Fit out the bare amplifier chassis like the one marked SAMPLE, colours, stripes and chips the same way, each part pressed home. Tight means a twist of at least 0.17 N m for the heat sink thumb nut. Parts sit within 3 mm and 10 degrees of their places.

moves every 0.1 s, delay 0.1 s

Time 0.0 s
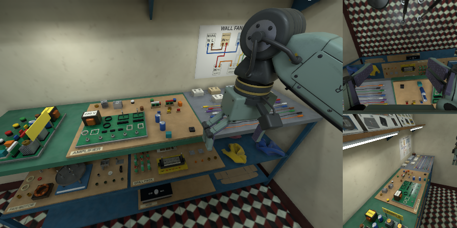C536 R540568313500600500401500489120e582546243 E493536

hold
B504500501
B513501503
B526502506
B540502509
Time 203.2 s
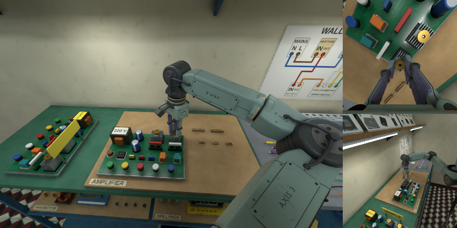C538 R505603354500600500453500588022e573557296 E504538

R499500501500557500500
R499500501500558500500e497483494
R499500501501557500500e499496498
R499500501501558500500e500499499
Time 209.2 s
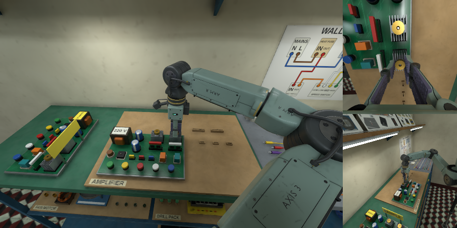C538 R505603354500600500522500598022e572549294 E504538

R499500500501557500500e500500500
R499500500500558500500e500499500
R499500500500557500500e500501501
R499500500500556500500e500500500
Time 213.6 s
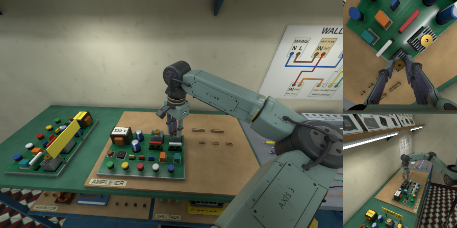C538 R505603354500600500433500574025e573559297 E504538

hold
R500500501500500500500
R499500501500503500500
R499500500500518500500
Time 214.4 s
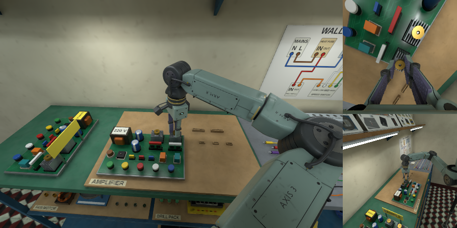C538 R505603354500600500471500596022e573555295 E504538

R499500500500556500500
R499500500500557500500e499494498
R499500500500557500500
R499500500500557500500e500501501
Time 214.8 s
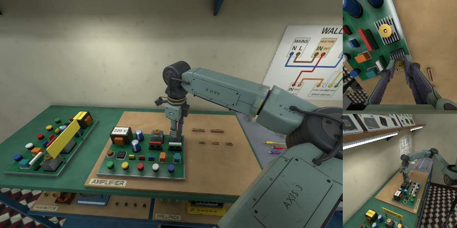C538 R505603354500600500552500586022e572549293 E504538

R499501500500557500500e500501501
R499501500500557500500e501505502
R499501500500557500500e500501500
R499501500500556500500e499499500
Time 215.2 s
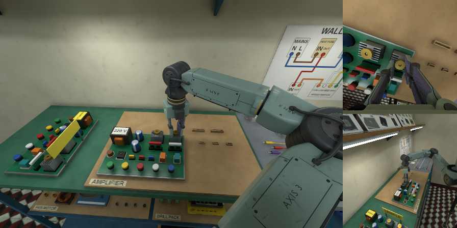C538 R505604354500600500598500517022e572549294 E504538

R499501500500558500500e500500500
R499501500500556501500e500502501
R499501500500556501500e501502500
R499501500500556501500e499497499
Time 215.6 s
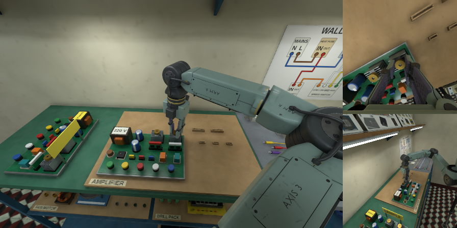C538 R505603354500600500578500438022e572548293 E504538

R499501500500555500500e500502501
R499501500500552500500
R499501500500543500500e498493498
R499500500500525501500
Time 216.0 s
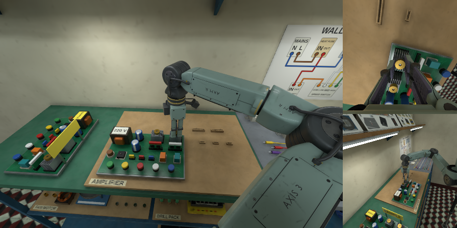C538 R505603354500600500509500400023e571547293 E504538

R499500500500509501500
hold
R498500500
R498500500500502500500
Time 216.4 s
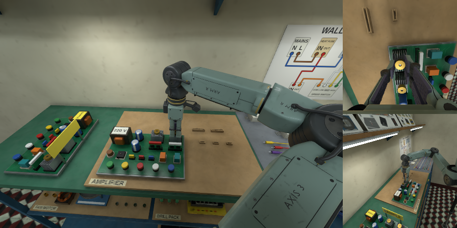C538 R506603354500600500487500401022e571546292 E504538

R498500500500508500500
R498500500500514501500
R498500500500517501500
R498500501500516501500
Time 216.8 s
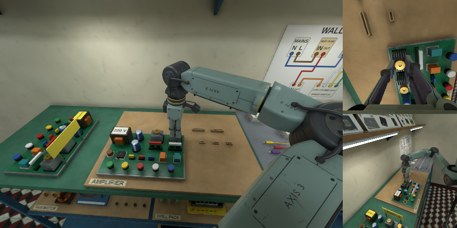C538 R506603354500600500476500403022e571545292 E504538

R498500501500510501500
hold
hold
R498500501500501500510
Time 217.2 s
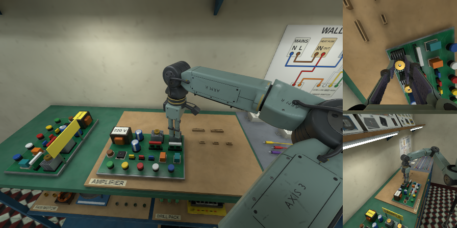C538 R506603354500600500462500408022e570543291 E504538

hold
hold
hold
R500499500
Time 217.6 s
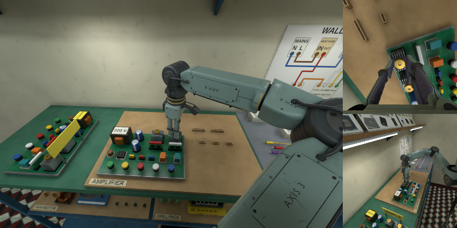C538 R505603354500600500461500408033e570543292 E504538

R500492500
R500482500500499500540
R500468499500498500540
R499456499500495500540
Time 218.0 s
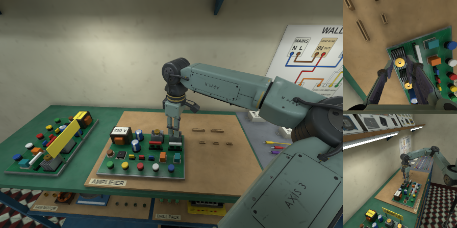C538 R505600354500600500461500408033e569541291 E504538

R496452497500489500540e493488499
R493451496500483500540
R491456495500478500536
R489463494500474500500
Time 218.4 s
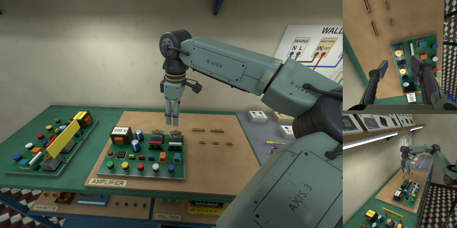C538 R504579353500600500476500403063e566535290 E504538

R489478494500473500500
R490491495500474500500
R492498496500479500500
R494500497500486499500
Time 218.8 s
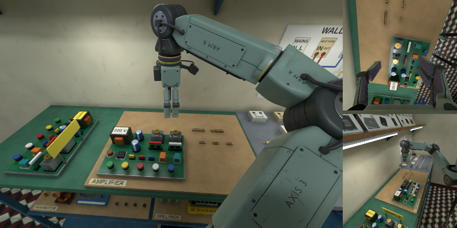C538 R499569351499600501515501401090e564535293 E504538

R496500498500491499500
R498500499500496500500
hold
hold
